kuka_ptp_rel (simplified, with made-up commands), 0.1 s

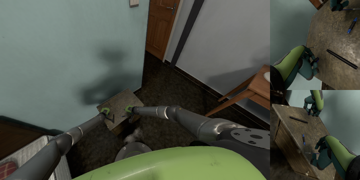R joints 35 13 -90 46 9 -12 39, 494 -53 33, 11 -9 -99, 70 72 1, 7, tips 17 31 106, 18 63 107, 6 43 75, -10 40 66, -22 39 60. L joints 34 16 -86 40 -12 -17 66, 539 175 25, 12 23 -97, -88 47 0, 3, tips 18 -34 106, 18 -59 108, 7 -45 63, -10 -43 56, -22 -42 51. Camera 121 -18 949, 57 -15 -81, -25 -97 0

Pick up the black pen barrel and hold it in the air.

R: PTP_REL {A1 -0.05, A2 0.07, A3 0.12, A4 0.11, A5 0.01, A6 -0.04, A7 -0.13}
L: PTP_REL {A1 -0.01, A2 0.06, A3 0.00, A4 0.15, A5 -0.01, A6 -0.10, A7 0.00}
L: GRIP(0.0)
